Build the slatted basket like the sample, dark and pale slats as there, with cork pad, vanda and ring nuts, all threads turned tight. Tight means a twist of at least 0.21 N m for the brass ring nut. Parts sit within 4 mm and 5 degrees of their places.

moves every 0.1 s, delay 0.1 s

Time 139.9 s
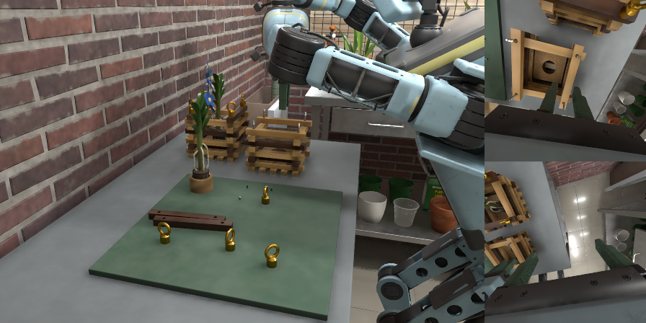C521 R531537594500600500529500596110e601506616 L529565533500600500528500596029e526521456

L481501444500498500500e490503444
L481510442e493506443
L482514442499499500500
L482514443499499500497
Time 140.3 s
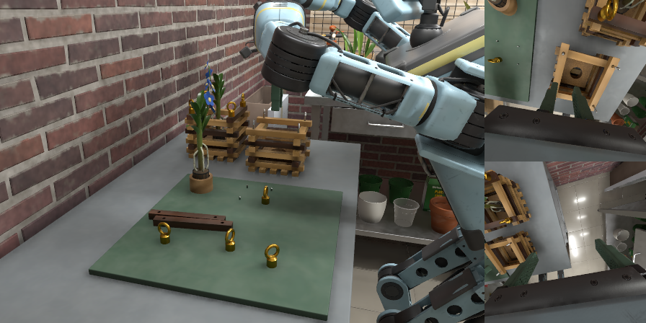C521 R531537594500600500529500596110e601506616 L523563513500600501526500596029e523521433

L482514443499498499500
L482513443500498500500
L482514443e514511447
L482514444499499500500
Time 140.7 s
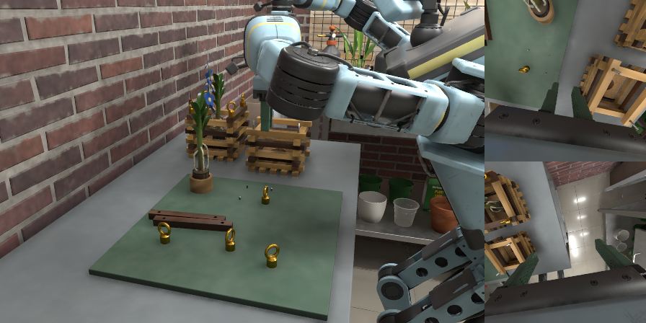C521 R531537594500600500529500596110e601506616 L515569487500600500524500597026e524528409

L480513444499498500500
L476513446
L469514450500498500500
L462514455e512509480
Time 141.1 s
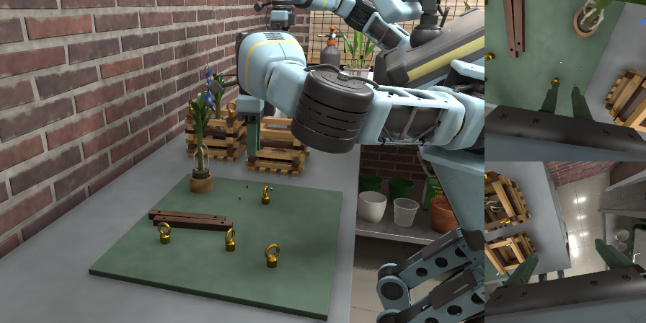C521 R531537594500600500529500596110e601507616 L505576460500600500522500598026e532534389

L455513463499498500500e505504492
L450512469
L449513474500499500500
L453514478500499500500
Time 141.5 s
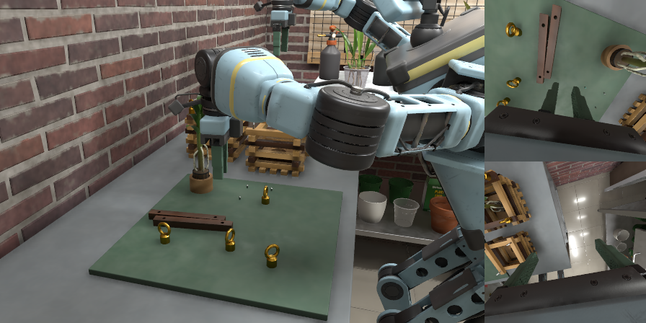C521 R531537594500600500529500596110e601506616 L486582443500600500520500598026e535537384

L469517486
L484518495
L494512500
hold
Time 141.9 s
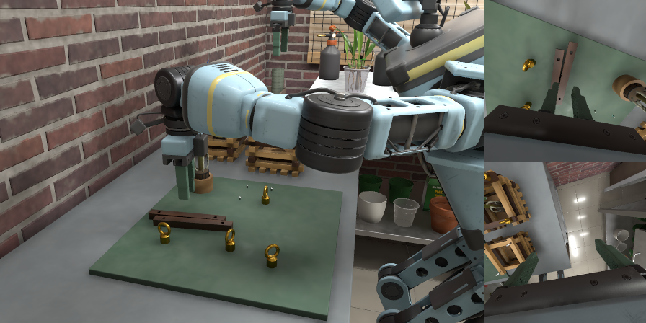C521 R531537594500600500529500596110e601506616 L472589436501600500519500598026e532540388

hold
hold
hold
L500511500
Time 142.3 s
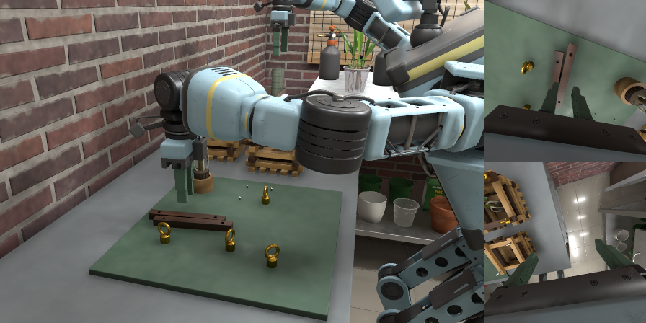C521 R531537594500600500529500596110e601506616 L472590436500600500519500598026e532541388

L500522499500499500500
L500524499
L500518500
L500510500
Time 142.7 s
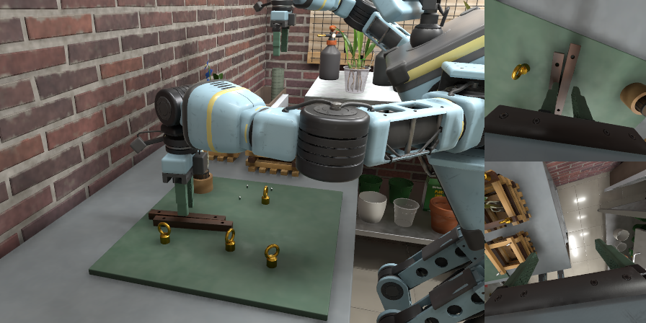C521 R531537594500600500529500596110e601506616 L471598436500600500518500598026e532543388

L500504500500500501529
hold
hold
hold
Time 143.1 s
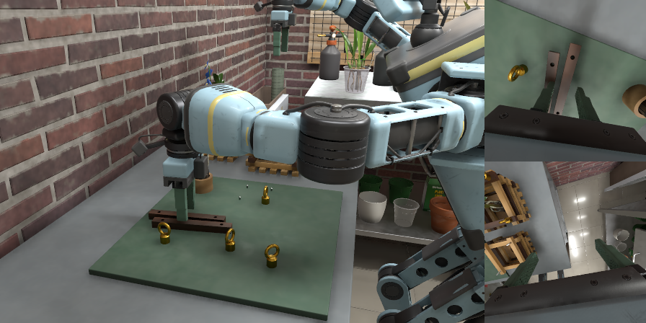C521 R531537594500600500529500596110e601506616 L471599436499600500518501598048e532544387

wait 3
L500498500
L500493500501500499470
L500491500
L500494500500500500500
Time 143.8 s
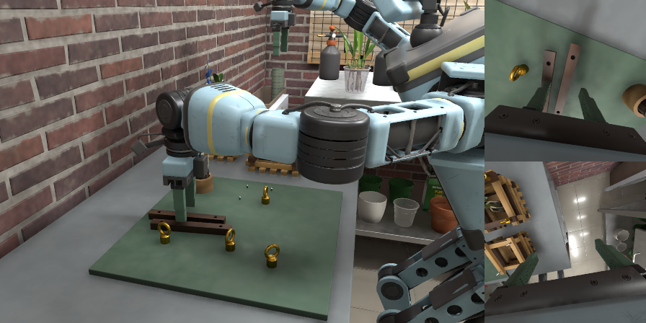C521 R531537594500600500529500596110e601506616 L471599436500600499518501598055e532544387

L500497500
hold
hold
L501505499
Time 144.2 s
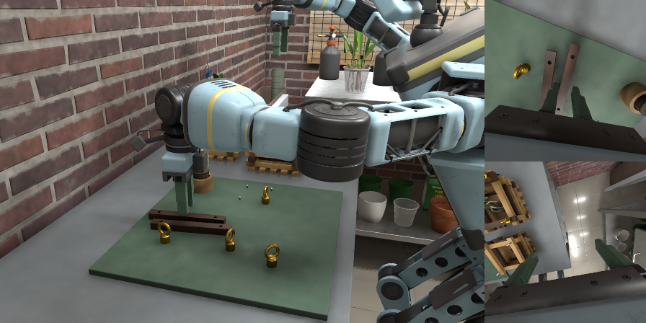C521 R531537594500600500529500596110e601506616 L471596436500600500518500598025e532543388

L501510498500501500500
L500513499e502501498
L500512500
L500507500
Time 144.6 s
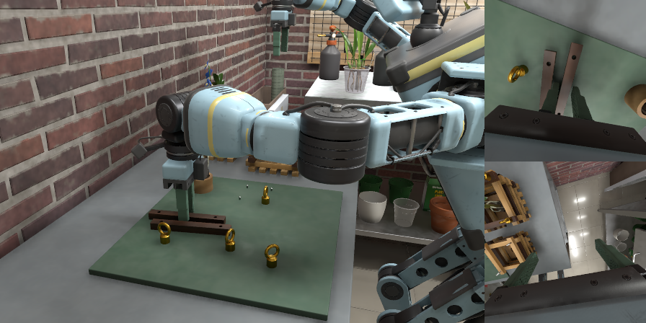C521 R531537594500600500529500596110e601506616 L472601435500600500519500598025e532544387

hold
hold
hold
L500500500500500500475
hold
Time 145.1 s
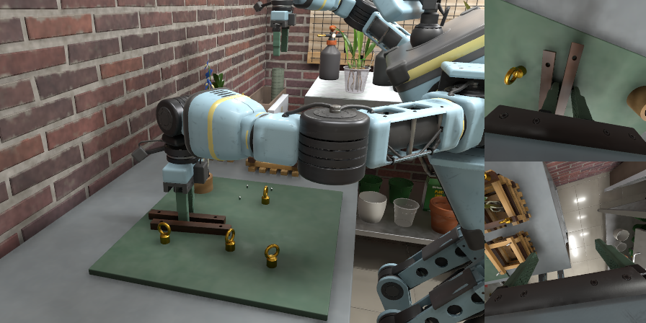C521 R531537594500600500529500596110e601506616 L472602435500600500519500598025e532544387

hold
hold
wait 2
L500489500
L501477501500499500500
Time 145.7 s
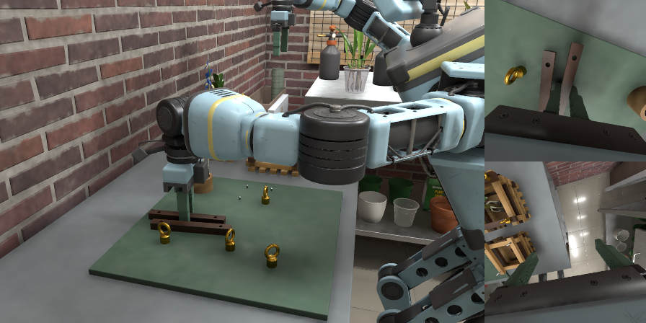C521 R531537594500600500529500596110e601506616 L472601435500600500519500598017e532544387

L508465504500497500500
L517459508500493500500
L530464514500487500500
L542474520500482500500
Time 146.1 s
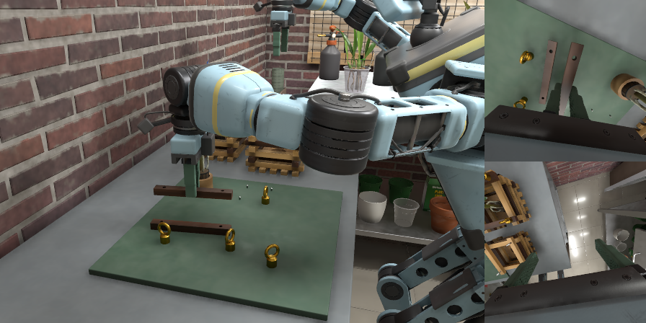C521 R531537594500600500529500596110e601506616 L477586438499600500511500599017e533540386

Re501500500 L548483527500479499500e506491494
L547486534500477499500e500490502
L540488543500475499500e492489514
L531488549501475500500
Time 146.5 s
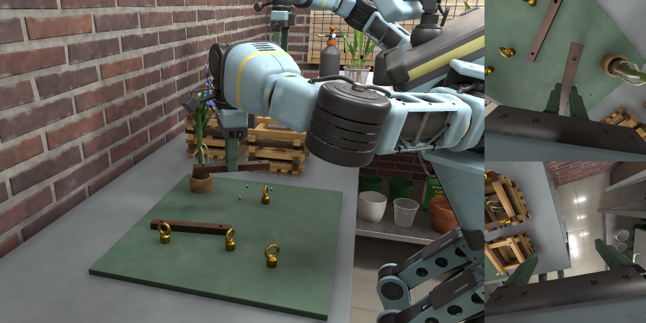C521 R531537594500600500529500596110e601506616 L497578450499600499478500598017e535536384

L522487555501476500500
L516486558500476500500
L513487559500476499500e482483549
L512487559501477500500
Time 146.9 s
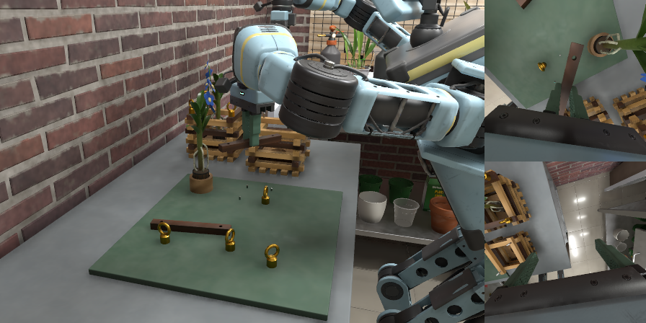C521 R531537594500600500529500596110e601506615 L506572474500600499445500583017e528530398

L511487559501477500500
L512486559501477500500
L512486558500477500500
L512487557500478501500e502485555
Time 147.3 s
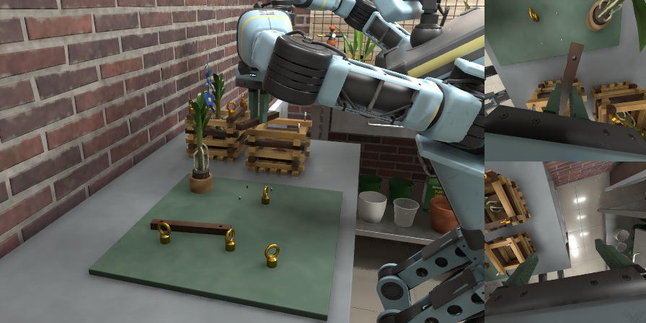C521 R531537594500600500529500596110e601506616 L511567500500600500419500559017e523524422

L511489555501478501500e506485553
L510492550501480501500e509488547
L507502534500487500500e506498533
L503512517500494500500
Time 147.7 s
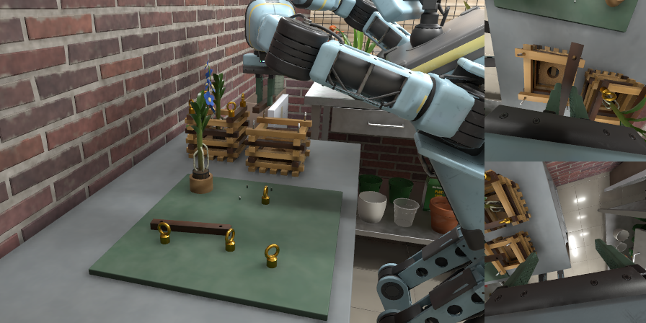C521 R531537594500600500529500596110e601506616 L516563521500600500406500534017e525518445

L500511505501497500500
hold
hold
hold
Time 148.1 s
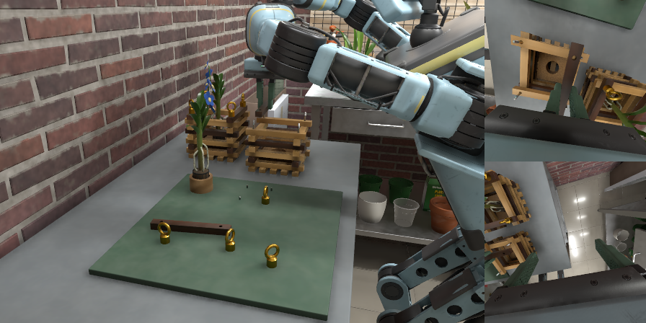C521 R531537594500600500529500596110e601506616 L516566525500600500404500528017e525519449

hold
L500500500
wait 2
L495502501
L491504503
